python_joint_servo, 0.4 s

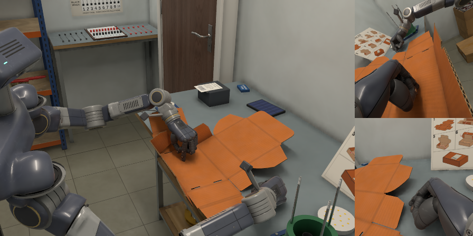R joints 38 63 -48 53 90 -53 3, 707 -204 18, 13 75 -65, 98 -2 17, 0, tips 21 44 80, 17 48 124, 6 43 74, -10 40 66, -22 39 60. L joints 31 69 -60 76 92 -72 -36, 556 41 14, 2 -23 -97, -31 92 -22, 0, tips 21 -44 80, 18 -44 123, 7 -43 74, -10 -40 66, -22 -38 60. Torso joints 372. Base. Camera 117 -898 727, 36 81 -47, 91 -40 0
right.servo_j([0.657, 1.103, -0.843, 0.933, 1.566, -0.929, 0.057])
right.gripper.move(0.000)
right.move_thumb(0.021, 0.044, 0.080)
right.move_index(0.017, 0.048, 0.124)
right.move_middle(0.006, 0.043, 0.074)
right.move_ring(-0.010, 0.040, 0.066)
right.move_little(-0.022, 0.039, 0.060)
left.servo_j([0.535, 1.200, -1.055, 1.318, 1.605, -1.251, -0.632])
left.gripper.move(0.000)
left.move_thumb(0.021, -0.044, 0.080)
left.move_index(0.018, -0.044, 0.123)
left.move_middle(0.007, -0.043, 0.074)
left.move_ring(-0.010, -0.040, 0.066)
left.move_little(-0.022, -0.038, 0.060)
torso.move(0.372)
base.move(0.000, 0.000, 0.000)

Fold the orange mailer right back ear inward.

right.servo_j([0.629, 1.097, -0.863, 0.981, 1.523, -0.907, 0.124])
right.move_index(0.017, 0.047, 0.125)
right.move_middle(0.006, 0.044, 0.075)
left.servo_j([0.532, 1.188, -1.066, 1.311, 1.596, -1.249, -0.640])
left.move_thumb(0.021, -0.044, 0.081)
left.move_index(0.017, -0.052, 0.126)
left.move_middle(0.006, -0.043, 0.075)
